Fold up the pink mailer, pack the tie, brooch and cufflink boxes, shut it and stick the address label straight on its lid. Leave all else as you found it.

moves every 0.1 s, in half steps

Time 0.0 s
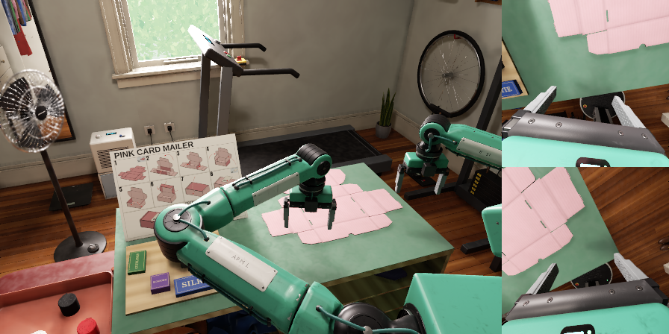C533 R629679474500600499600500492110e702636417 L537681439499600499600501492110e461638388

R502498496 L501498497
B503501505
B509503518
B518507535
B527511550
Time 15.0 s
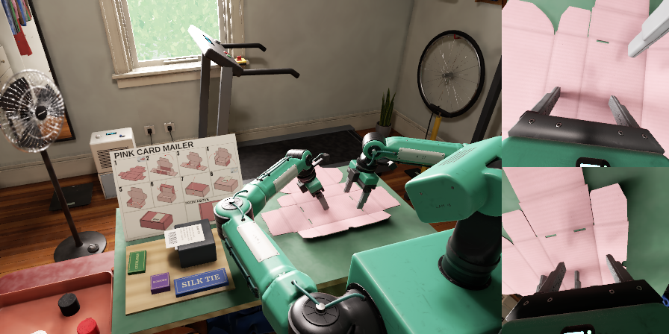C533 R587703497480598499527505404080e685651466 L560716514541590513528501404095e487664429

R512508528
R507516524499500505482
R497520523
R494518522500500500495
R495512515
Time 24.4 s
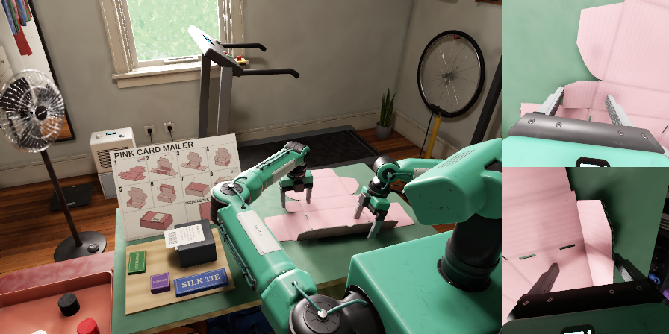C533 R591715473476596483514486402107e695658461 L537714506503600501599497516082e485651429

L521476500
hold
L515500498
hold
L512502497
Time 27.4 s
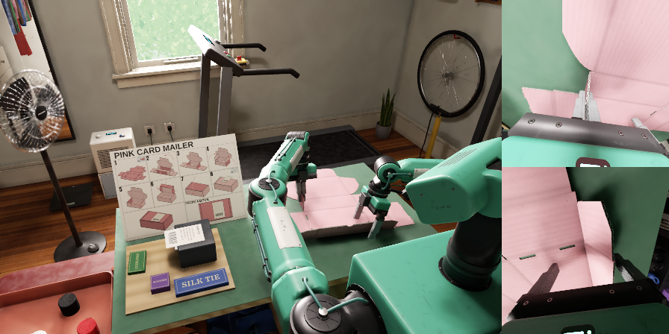C533 R591715473476596483515487402107e695658461 L542710506505594466599500515002e509653436

hold
hold
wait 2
L496498498504500502500
Re493512504 L496494493509500504500e465484492
L496490486518498503500
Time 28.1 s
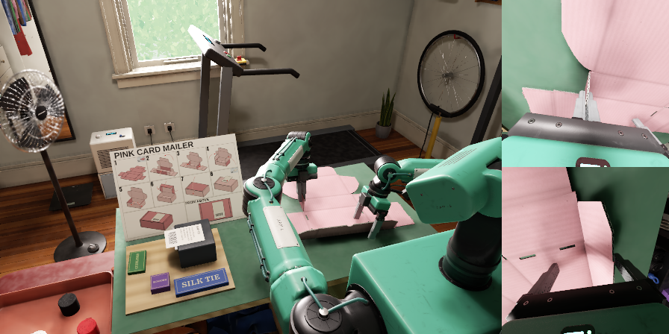C533 R591715473476596483515487402107e695658461 L542709505504596471599500515002e505652436

L497486479524498505500
L500484472529500506500
L504484467534502506500
L507488461537504504500
L512494456539504503500e431472464
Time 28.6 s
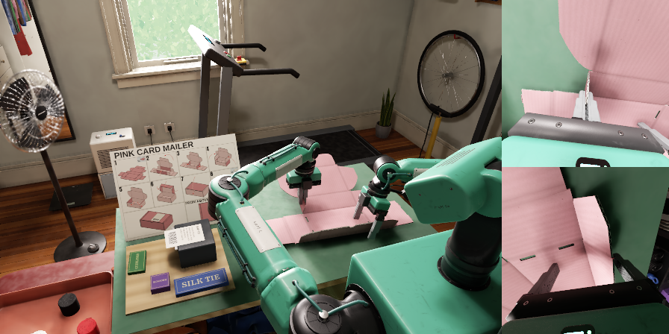C533 R591715472476596483515486402106e695658461 L541707499499600503598501518002e484646428

L514502453540506505500
L515508454538506506500
L515518459535506505500
L515528461533508504500
L515536466528508505500
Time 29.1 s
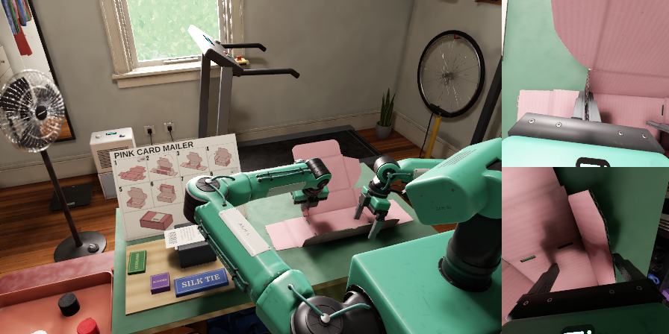C533 R591715472476596483515486402107e695658461 L542708490493591540598500518003e471640420

L513542471521506504500
L511546480513506502500
L511548487505506501500
L506554499e509522508
L506562510
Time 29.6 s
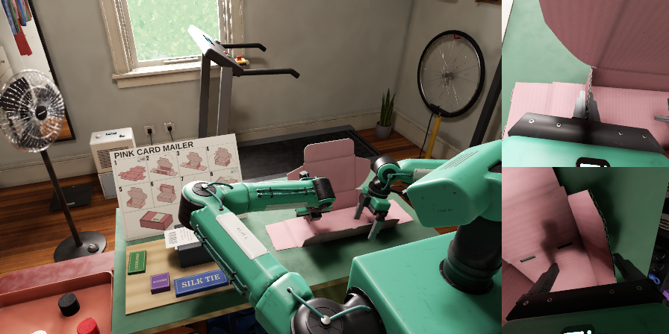C533 R591715472476596484514487402108e695658461 L543712486491585551599500517002e468643418

L504566514
L503566512
L503562512480504498500
L503546512469502495500
L503546512460500495500
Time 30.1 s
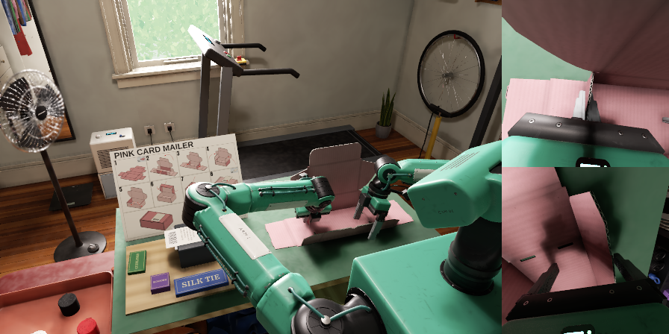C533 R591715472476596484514487402108e695658461 L543716486491589545599501517003e470644419

L503544512458500499500
L503542510469502499500
hold
L502540508
hold
R499520498
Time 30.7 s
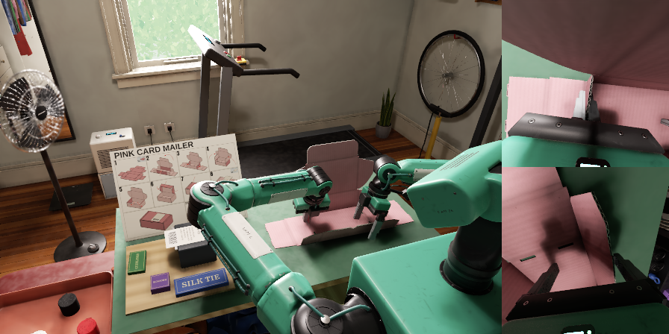C533 R591715472476596484514487402108e695658461 L544716487493595529598502517002e473645421

R499508498496500500500
R503492501501500502500
R520484511506498506500
R541480523509496511500
R557486527513498515500
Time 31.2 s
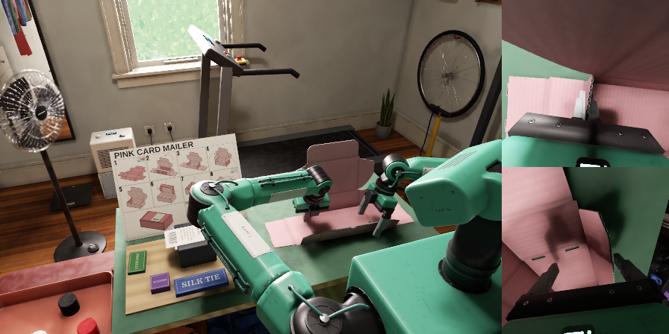C533 R597712475471595490516494401108e700657458 L544716487494595529599502517002e473645421

R565492525519500517494
R569500520523502519500
R561502522526504522486e584498426
R527502540529512518500
R486500556529522513468
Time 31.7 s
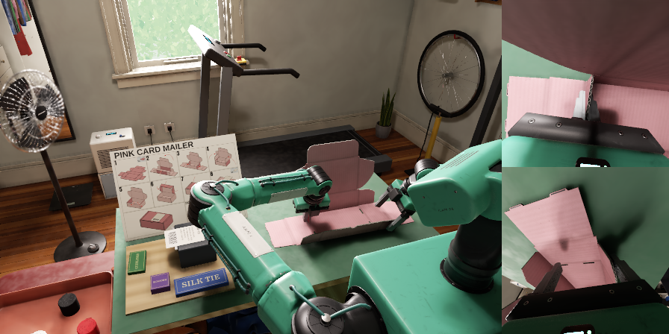C533 R609711483456589514509519402084e719658443 L544716487493595529599502517002e473645421

R451500547521524504500
R440494532514520496485
R469478530507502500500
R512462537502482511500
R556458544495464515500
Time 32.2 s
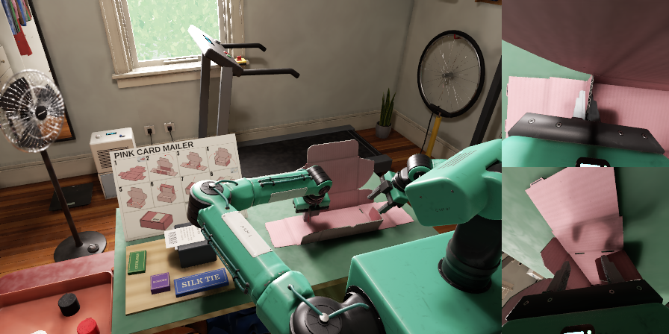C533 R605706492453586521507527404061e715658447 L544716487494595529599501517002e473645421

R568460546488452516512
R564470546478446510500
R552482542471444503537
R532490532476454498500
R521496520482468497500
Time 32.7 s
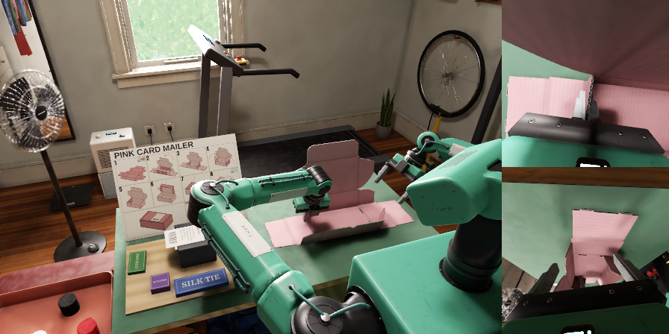C533 R618700502447583483546511412108e715658447 L544716487494595529599502517002e473645421

R509498508491484496500
hold
hold
hold
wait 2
R500504504
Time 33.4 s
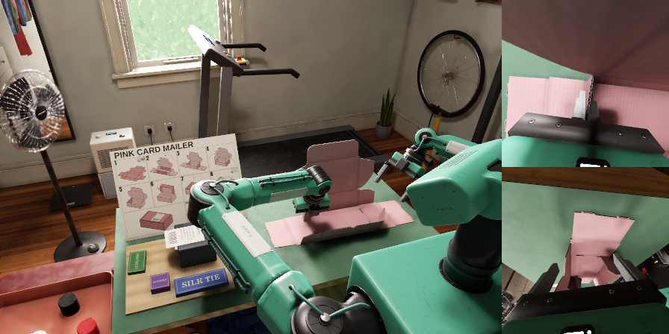C533 R619700502449583478550508414108e713658449 L544716487494595529599502517002e473645421

R499506505
hold
hold
hold
R491518496
R481536490
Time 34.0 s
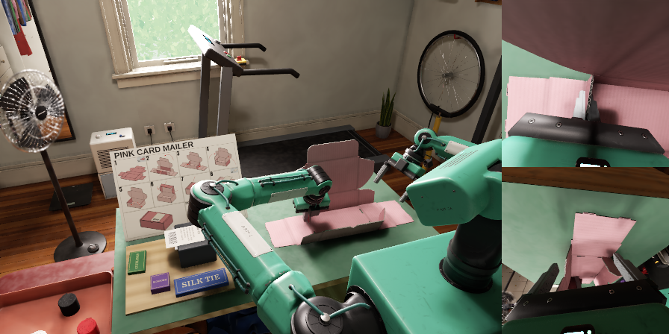C533 R619701502449583478550508414108e712659449 L544716487494595529599502517002e473645421

R473548477502500499500
R473546465504502500500e506506494
R478532450513510499500
R471532434520514495495
R454532441526522489500
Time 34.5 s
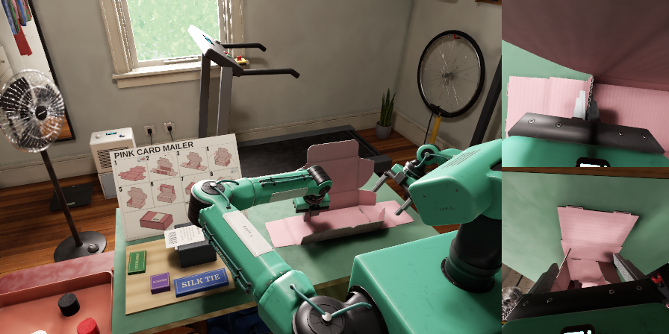C533 R614707494446584494541520411104e718659444 L544716487493595529599502517002e473645421

R441534465528530484479
R429532490521534481500
R433534504513532474475
R434532510503524468500
R442536496492516466500
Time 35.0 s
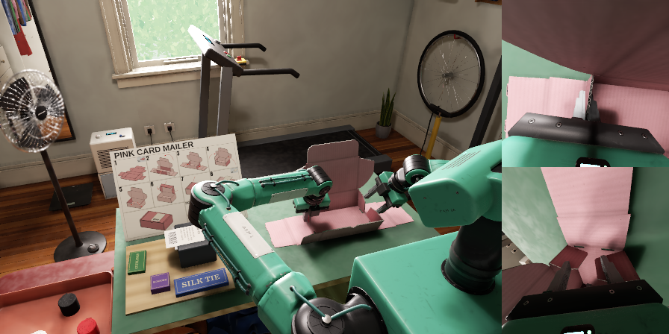C533 R598706489460587528521539410060e710657451 L544716487493595530599502517002e473645421

R461536493487510470503
R477534488486506476528
R487508494
R495500499494502494500
hold
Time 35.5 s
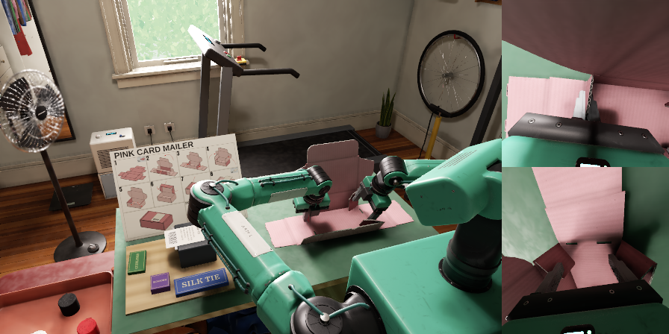C533 R592710488475594525521530407088e697656460 L544716487494595529599501517002e473645421

hold
hold
hold
hold
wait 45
R500500500
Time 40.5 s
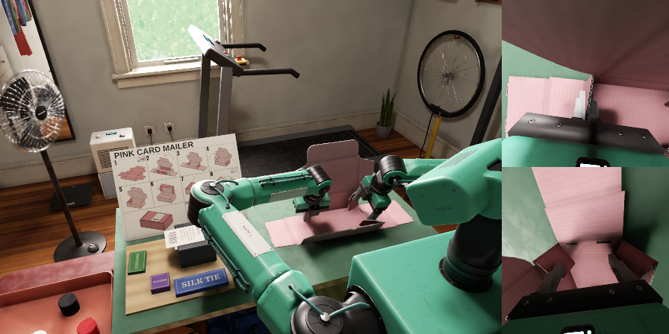C533 R592710488476594524521529407088e697655460 L544716488494596529599501517002e473645421

hold
R500500500
hold
hold
R503478498498498501500
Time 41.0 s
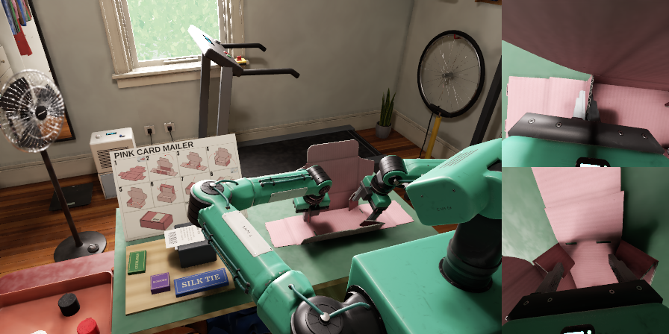C533 R592710487476594524521529407088e697655460 L544716488494595529599501517002e473645421

R510454497495496503490
R527438498492496507487e533472481 Le508518507
R549436504488494511467 L500538500
R581452513485494518500 L500530500
R612472523485492525469 L500522500497500502500
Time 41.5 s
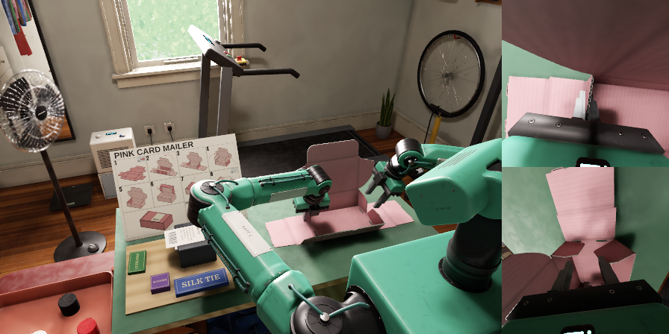C533 R602696488467593516523524406050e709651452 L544716488494596529599501517002e473645421

R629494527482494529500 L500512500498500501500
R632508528479494531472 L499502498500500500500e500498500
R624524527471494530500 L499496498501500497500e496498498
R616536525469496530500 L497490499502500492500e489500493
R599552519471496526500 L496484498505500488500e480500486
